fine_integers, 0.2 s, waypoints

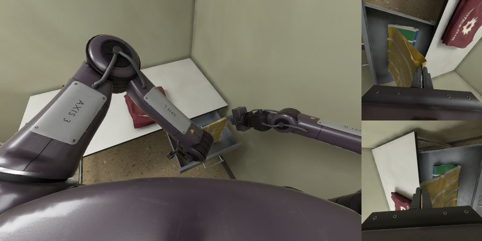R 501 -271 1001, 58 25 -77, -71 -31 -63, 3. L 397 -34 1000, 64 -3 -77, 67 51 53, 3. Base. Head 0 57. Camera 125 -3 1565, 54 0 -84, 0 -100 0
50089,-27076,100062,-21097,13856,-4919,284,39653,-3444,99975,12453,21616,4084,266,0,0,0,12,10010

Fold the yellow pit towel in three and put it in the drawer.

51215,-26670,99465,-21209,13912,-4882,549,40790,-3057,99410,12552,21702,4139,428,0,19,1,18,10007
